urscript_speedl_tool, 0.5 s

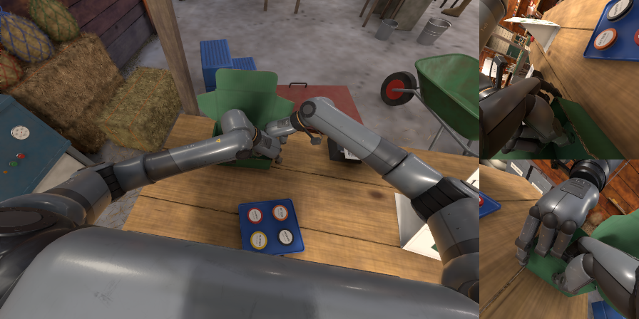R 120 582 413, -9 100 3, -99 -9 8, 4, tips 18 37 121, 24 57 123, 6 57 122, -14 43 56. L 98 571 359, 6 94 33, -97 -2 23, 48, tips 17 -2 124, 28 -90 125, 6 -44 75, -13 -40 66. Base. Head 9 59. Camera 635, 0 86 52, 100 0 0

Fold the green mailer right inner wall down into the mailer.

speedl(in_tool([0.000, 0.003, -0.029, -0.59, 0.00, 0.01]), a=5) # right
rq_move(255) # right
set_thumb([-0.002, -0.018, 0.009]) # right
set_index([0.000, 0.008, 0.005]) # right
set_middle([0.000, 0.007, 0.004]) # right
set_ring([0.000, 0.000, 0.000]) # right
speedl(in_tool([0.009, -0.004, 0.024, 0.10, 0.00, -0.01]), a=5) # left
rq_move(128) # left
set_thumb([0.000, 0.000, 0.000]) # left
set_index([0.000, 0.000, 0.000]) # left
set_middle([0.000, 0.000, 0.000]) # left
set_ring([0.000, 0.000, 0.000]) # left
set_base([0.000, 0.000, 0.000])
set_head([0.00, 0.00])
